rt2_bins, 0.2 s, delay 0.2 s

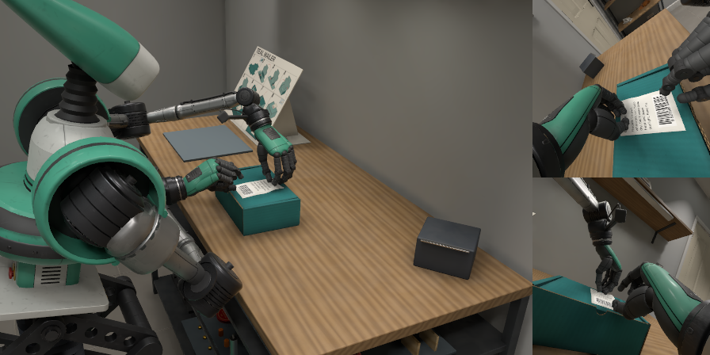R 449 138 887, 87 -1 -49, 48 -18 86, 9, tips 15 30 124, 16 64 125, 6 43 74, -10 40 66, -22 39 59. L 557 144 869, 2 -4 -100, -26 96 -4, 9, tips 17 -38 122, 21 -61 124, 4 -63 124, -13 -65 121, -27 -67 109. Base. Camera -34 -966 1452, 42 81 -42, 89 -45 1

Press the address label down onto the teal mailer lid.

0 128 106 145 128 128 128 150 128 118 128 127 137 128 128 128 128 128 128 128 128 128 128 115 126 136 128 128 119 208 128 128 128 128 128 128 128 128 128 128 128 128 128 128 128 128 128 128
